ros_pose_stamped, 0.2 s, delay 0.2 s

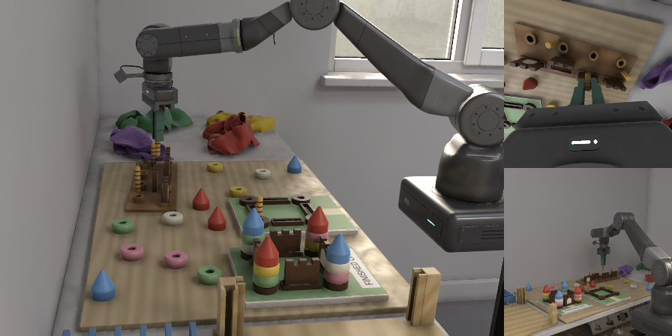R 748 -250 952, 0 0 -100, 26 -97 0, 12. Base. Camera 796 1190 1339, -18 -93 -31, -98 18 4
pose: {position: {x: 0.7477, y: -0.2503, z: 0.9519}, orientation: {x: -0.991, y: -0.132, z: -0.001, w: 0.000}}
gripper: {position: 0.0117}
base: {forward: 0.0000, left: 0.0000, turn_left: 0.000}

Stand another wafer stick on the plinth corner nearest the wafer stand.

pose: {position: {x: 0.6862, y: -0.1899, z: 0.9806}, orientation: {x: -0.991, y: -0.133, z: -0.001, w: 0.000}}
gripper: {position: 0.0108}
